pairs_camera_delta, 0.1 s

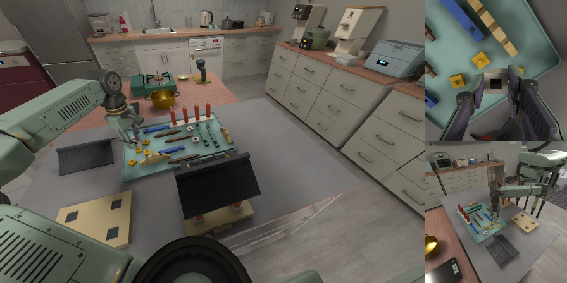R -313 3 609, 0 71 70, -32 67 -67, 29. Base. Camera 1331, 0 -72 -70

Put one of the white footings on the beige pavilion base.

position x=-26 y=+31 z=-39 rotation rx=-0.2 ry=-5.7 rz=-5.5 grip=-9
